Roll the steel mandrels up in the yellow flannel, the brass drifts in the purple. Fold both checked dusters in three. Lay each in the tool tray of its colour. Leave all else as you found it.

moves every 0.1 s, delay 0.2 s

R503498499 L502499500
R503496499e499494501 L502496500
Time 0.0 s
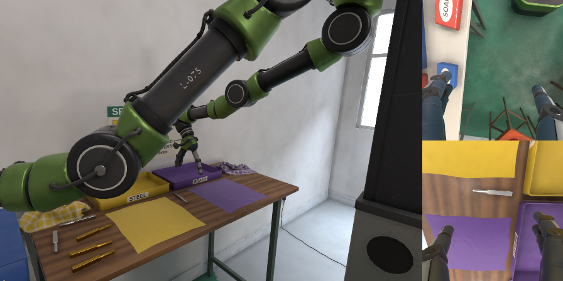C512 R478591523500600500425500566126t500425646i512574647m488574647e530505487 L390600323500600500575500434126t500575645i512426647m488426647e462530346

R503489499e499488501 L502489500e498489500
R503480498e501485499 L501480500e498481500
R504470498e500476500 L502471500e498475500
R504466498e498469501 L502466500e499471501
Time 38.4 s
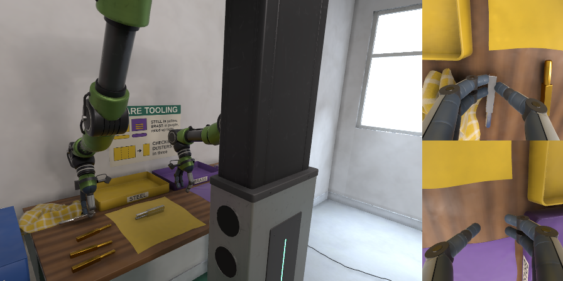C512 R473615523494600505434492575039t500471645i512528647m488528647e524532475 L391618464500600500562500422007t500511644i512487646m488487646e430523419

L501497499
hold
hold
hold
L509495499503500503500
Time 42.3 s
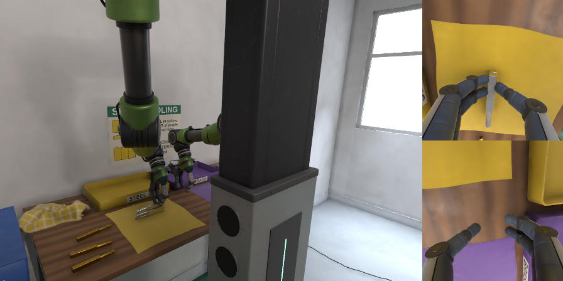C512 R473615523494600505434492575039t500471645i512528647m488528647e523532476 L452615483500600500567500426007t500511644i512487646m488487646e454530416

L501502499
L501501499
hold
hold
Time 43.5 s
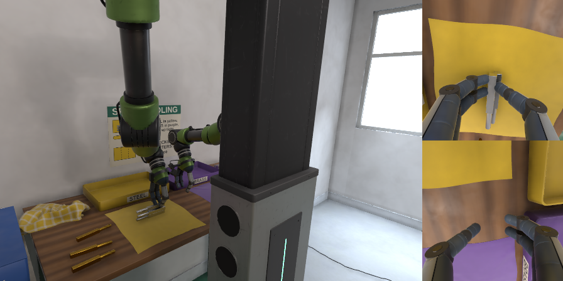C512 R473615523494600505434492575039t500471645i512528647m488528647e523532476 L452616483500600500568500426008t500512644i512486646m488486646e454529416

Lt500503500i500497500m500497500
Lt500504500i500496500m500496500
Lt500508501i500495500m500495500
Lt500509501m500496500
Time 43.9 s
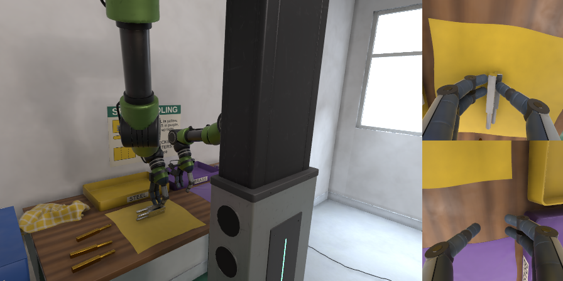C512 R473615523494600505434492575039t500471645i512528647m488528647e523532476 L452616483500600500567500426015t500515644i512483647m488483647e454529416

Lt500509501m500498500
Lt500504501
Lt500500501
L500500499t500498500
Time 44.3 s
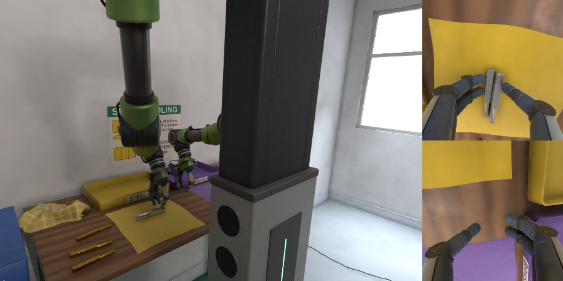C512 R473615523494600505434492575039t500471645i512528647m488528647e523532476 L452616483500600500567500426027t500524646i512479647m488479647e454529416

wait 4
L501496499500500501500
L501493499501500501500
L501491498
L500490498502500501500
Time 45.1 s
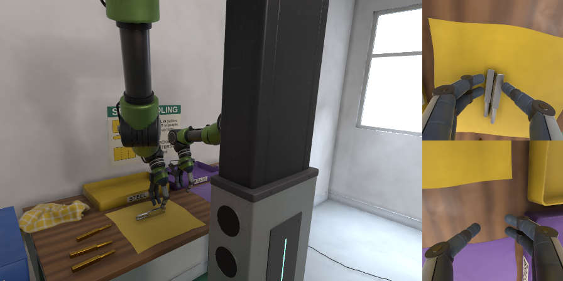C512 R473615523494600505434492575039t500471645i512528647m488528647e523532476 L453615483499600500567501426026t500522645i512479647m488479647e455530416

L500489498502500502500
L500489499
hold
hold
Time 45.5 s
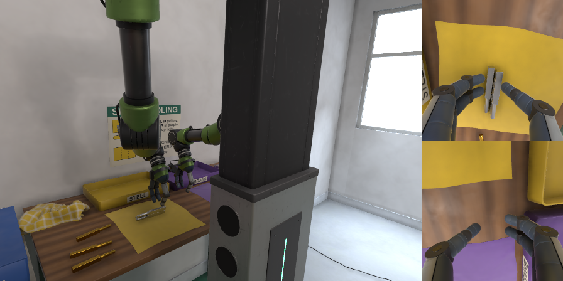C512 R473615523494600505434492575039t500471645i512528647m488528647e523532476 L452612483498600502567503426026t500522645i512479647m488479647e455531413

hold
hold
R499499498500503500500t500501500i500499500 L497498499500496500500t500504500i500496500m500495500
R497498497500508500500 L493498498500492501500t500506500i500494500m500494500
R495497496499515499500 L487497497501485501500
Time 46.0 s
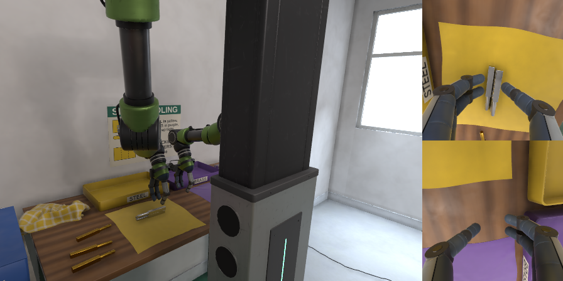C512 R473615523494600505434492575039t500471645i512528647m488528647e523532476 L452611483498600502567503426026t500522645i512479647m488479647e455531412

R492496495498520498500 L483497496501480501500m500497500
R491496494496523498500 L480496496501477501500
R490496493496525498500 L479497495500475501500
R489496493496525498500m500499500 L478497495500475501500
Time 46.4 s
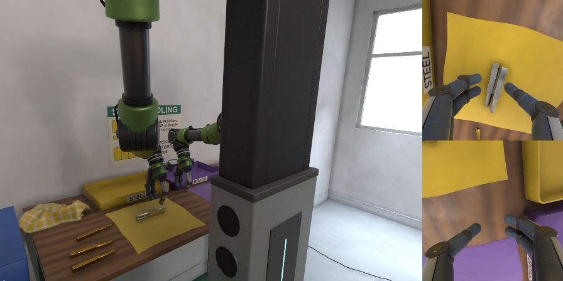C512 R471614522496600505449494586038t500472645i512527647m488528647e522531477 L448610482496600502580504441038t500528645i512473647m488473647e454531410

R489497493497525498500 L478498495500475500500
R489498493497524499500 L478498496501476500500
R489498492498524499500 L477499496501476500500
R488498492498524500500 L478499496501477501500
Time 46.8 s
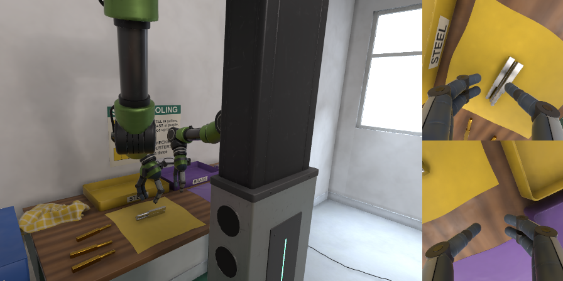C512 R467613520500600501474499597037t500472645i512527647m488527647e521530478 L440610481495600501593505465038t500528645i512473647m488473647e452532407

R488498492499523500500 L478500495501477501500
R487499492499523500500 L478500495501477500500
R487500492500523500500 L477501496501476500500
R487501492500524500500 L477502497501476500500
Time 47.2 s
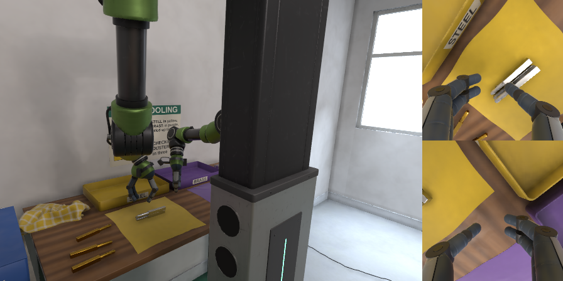C512 R464613519500600500497500600037t500472645i512527647m488527647e521531478 L434610480495600501599505487038t500528645i512473647m488473647e451533404

R486501491500524501500 L477503496500476500500
R486501491500524501500 L477504496500476499500
R485501491500525501500 L477504496501476499500
R485502491500525500500 L477505496501476499500
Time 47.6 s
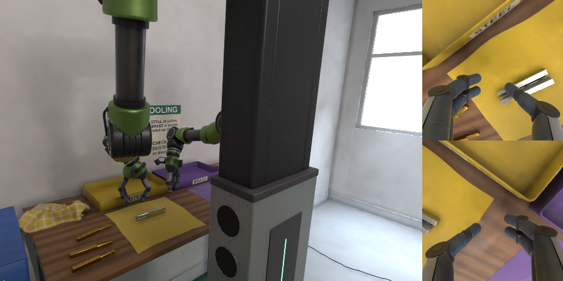C512 R459613516500600500523500597037t500472645i512527647m488527647e522531476 L426611480495600500599505513038t500528645i512473647m488473647e450533403

R484503491500525500500 L477506496501475499500
R483503491500525501500 L477507496501475498500
R483503491500525501500 L477508496501475498500
R485503491500523501500 L479508497501477498500
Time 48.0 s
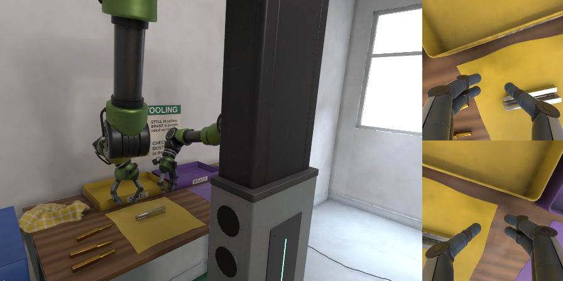C512 R454614514501600500549500587037t500472645i512527647m488527647e523532474 L419612479497600499592503539038t500528645i512473647m488473647e448533402

R486503491500520501500 L482507497501480499500
R490503493500516500500 L486505498501485499500
R493502495500512500500 L490504498501489500500
R496501497 L494502498500493500500
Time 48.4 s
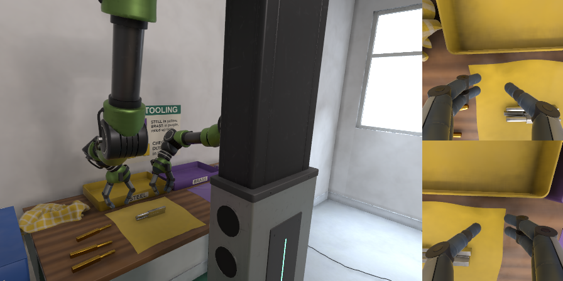C512 R448616511500600500570500571037t500472645i512527647m488527647e524532472 L412615478500600500578500562038t500528645i512473647m488473647e447533401

hold
hold
hold
R501499499
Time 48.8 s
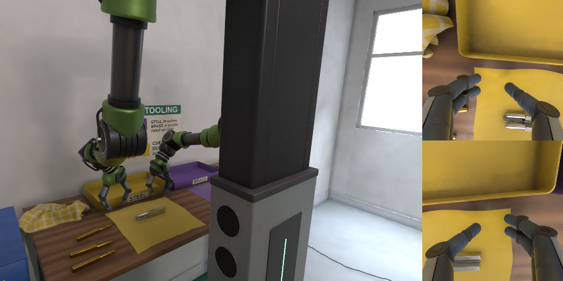C512 R447616510500600499574500567037t500472645i512527647m488527647e524532472 L410616478500600500574500567038t500528645i512473647m488473647e447533401

hold
R501500499 L501501500
R501503499 L501503500
R500507500 L501507500
R500510500 L501510500
R500512500 L500512500
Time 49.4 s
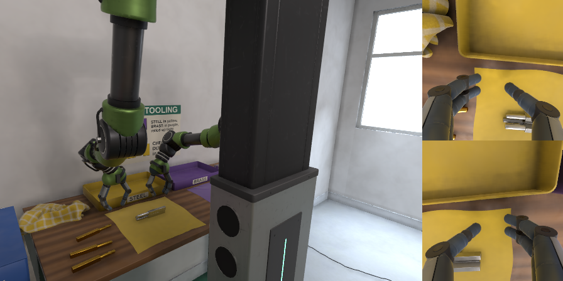C512 R447617510500600499574500567037t500472645i512527647m488527647e524532472 L410617478500600500574500567038t500528645i512473647m488473647e446533401

R501512500 L500512500
R501511500 L500510500
R501508500 L501508500
R501505500 L501505500
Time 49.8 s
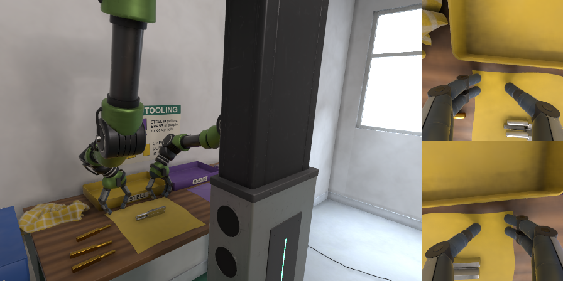C512 R447621511500600499574500567037t500472645i512527647m488527647e522532473 L410621478500600500574500567038t500528645i512473647m488473647e445532403

hold
hold
hold
hold
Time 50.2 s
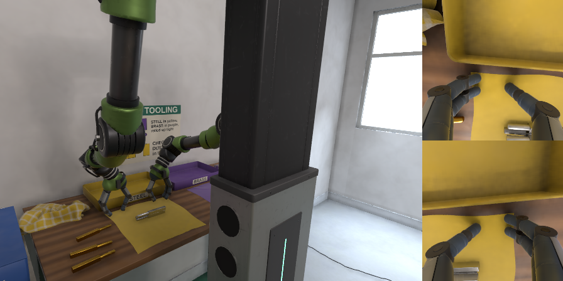C512 R447622511500600499574500567037t500472645i512527647m488527647e522532473 L410622478500600500574500567038t500528645i512473647m488473647e445532403

hold
R499500499t500505500i500494500m500494500 L502500500t500495500i500505500m500505500
R499500498
R498500497t500505500i500494500m500494500 L503500501t500495500i500505500m500505500
R498500496t500505500i500494500m500494500 L503500502t500495500i500505500m500505500
R498500496t500505500i500494500m500494500 L504500502t500495500i500505500m500505500
